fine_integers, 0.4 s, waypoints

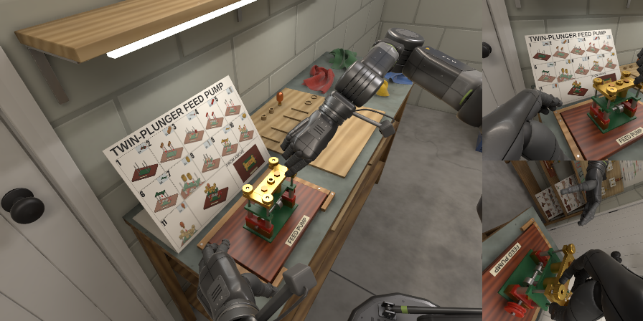R 476 -122 164, 44 -14 -89, 35 94 3, 18, tips 15 24 124, 16 71 126, 6 43 71, -10 39 62, -22 39 56. L 519 138 152, -13 -60 -79, -89 43 -18, 96, tips 15 12 123, 21 -106 124, 4 -106 125, -13 -107 122, -28 -104 102. Base. Camera 426 362 610, 26 -71 -65, -96 -28 -8
47574,-12242,16434,4747,26176,-813,1840,1507,2365,12406,1564,7096,12572,649,4315,7069,-978,3944,6162,-2159,3938,5623,51909,13819,15208,13221,-22558,6629,9600,1506,1198,12309,2108,-10566,12423,400,-10620,12530,-1253,-10688,12155,-2813,-10438,10221,0,0,0

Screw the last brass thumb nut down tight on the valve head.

47544,-12153,21426,4745,26175,-813,1893,1520,2332,12409,1564,7097,12570,650,4341,7435,-979,3981,6570,-2159,3938,5823,51879,13829,15225,13224,-22557,6628,9600,1506,1198,12309,2108,-10566,12423,400,-10620,12529,-1253,-10688,12155,-2814,-10438,10221,7,11,2
